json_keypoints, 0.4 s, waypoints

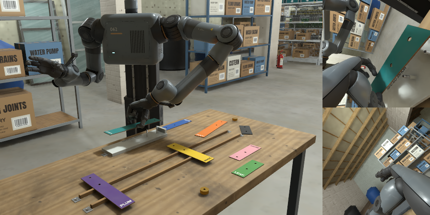R 473 -230 364, 86 51 6, 45 -81 36, 96, tips 17 -13 122, 29 106 123, 6 107 125, -18 107 121. L 348 73 82, 44 -33 -84, 50 86 -7, 27, tips 18 -17 108, 27 -76 109, 6 -45 64, -14 -43 57. Base. Camera 1510 457 525, -94 -20 -28, -21 98 -2
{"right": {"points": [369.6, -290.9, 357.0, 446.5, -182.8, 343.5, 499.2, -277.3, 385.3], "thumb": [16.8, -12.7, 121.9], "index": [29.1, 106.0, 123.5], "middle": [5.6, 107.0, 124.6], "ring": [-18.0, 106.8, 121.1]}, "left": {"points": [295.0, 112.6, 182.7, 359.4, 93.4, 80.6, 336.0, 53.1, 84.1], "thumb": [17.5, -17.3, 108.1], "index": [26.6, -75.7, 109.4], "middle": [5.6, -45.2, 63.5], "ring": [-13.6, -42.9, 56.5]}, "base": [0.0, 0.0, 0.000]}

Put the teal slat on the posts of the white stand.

{"right": {"points": [369.6, -291.1, 356.9, 446.3, -183.0, 343.4, 499.1, -277.5, 385.1]}, "left": {"points": [314.9, 123.9, 170.0, 372.1, 98.3, 66.5, 356.5, 71.2, 69.3], "thumb": [20.3, -31.6, 104.0], "index": [25.6, -62.2, 104.0], "middle": [5.6, -45.2, 63.4], "ring": [-13.5, -42.9, 56.9]}, "base": [-0.2, 0.0, 0.000]}
